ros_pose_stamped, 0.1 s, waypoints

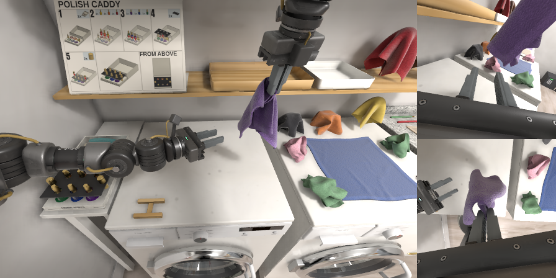R 525 -184 371, 14 4 -99, 25 -97 0, 5. L 562 -53 192, 44 -89 -11, -89 -45 2, 30. Base. Head -3 41. Camera 135 -4 558, 75 -4 -66, -5 -100 0
right_pose: {position: {x: 0.5246, y: -0.1845, z: 0.3706}, orientation: {x: -0.990, y: -0.124, z: -0.073, w: 0.010}}
right_gripper: {position: 0.0048}
left_pose: {position: {x: 0.5620, y: -0.0528, z: 0.1924}, orientation: {x: 0.639, y: -0.384, z: 0.562, w: 0.357}}
left_gripper: {position: 0.0302}
base: {forward: 0.0000, left: 0.0000, turn_left: 0.000}
head: {pan: -0.052, tilt: 0.720}

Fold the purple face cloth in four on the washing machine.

right_pose: {position: {x: 0.5206, y: -0.1817, z: 0.3769}, orientation: {x: -0.996, y: -0.053, z: -0.074, w: 0.005}}
right_gripper: {position: 0.0000}
left_pose: {position: {x: 0.5606, y: -0.0630, z: 0.1959}, orientation: {x: 0.610, y: -0.379, z: 0.580, w: 0.385}}
head: {pan: -0.036, tilt: 0.709}
